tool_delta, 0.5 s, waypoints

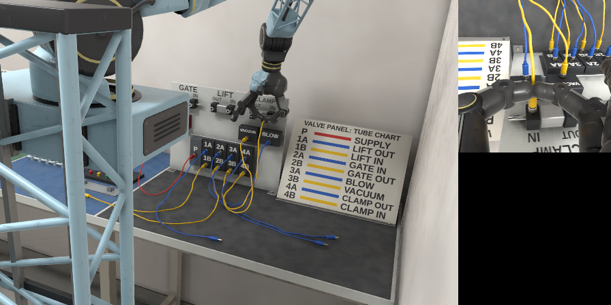R 141 391 1393, -2 98 18, -91 -9 41, 0, tips 0 -13 159, 30 95 176, 0 6 162, -30 94 177. Camera 1528, 2 34 94, 100 -6 0

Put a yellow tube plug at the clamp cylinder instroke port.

R501500498500500500523t500489500i500530480m500515498r500528483
